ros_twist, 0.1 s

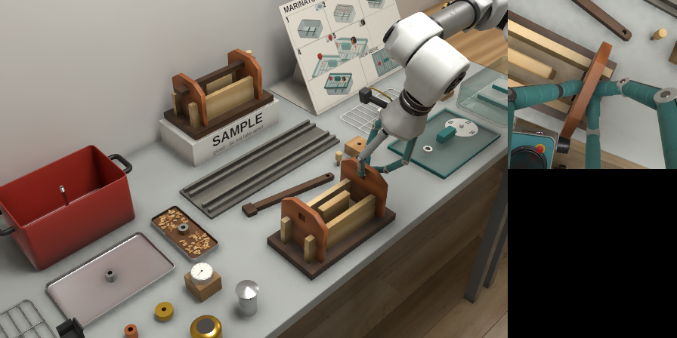R 410 -162 124, 37 -6 -93, -30 -95 -6, 6, tips 0 -17 199, 7 2 198, -2 2 198. Base. Camera 64 688 865, 46 -62 -63, -82 -58 -3

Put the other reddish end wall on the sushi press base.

twist: {linear: {x: -0.007, y: -0.003, z: -0.026}, angular: {x: 0.13, y: 0.05, z: 0.00}}
gripper: {position: 0.006}
thumb: {thumb_x: 0.000, thumb_y: 0.000, thumb_z: 0.000}
index: {index_x: 0.000, index_y: 0.000, index_z: 0.000}
middle: {middle_x: 0.000, middle_y: 0.000, middle_z: 0.000}
cmd_vel: {linear: {x: 0.000, y: 0.000}, angular: {z: 0.00}}
